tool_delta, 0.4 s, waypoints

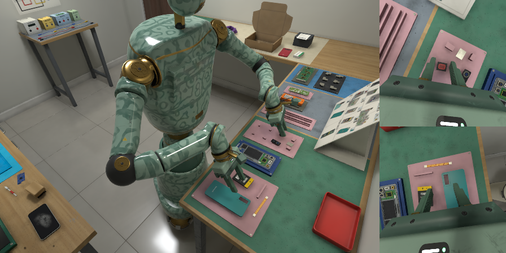R 139 674 437, 41 87 -29, -58 0 -81, 50. L 407 723 741, 45 87 -22, -44 0 -90, 35. Base. Camera 752, -3 67 74, 100 4 0

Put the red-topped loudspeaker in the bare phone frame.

R500500500500499500500 L498500503500500501500 B500500500
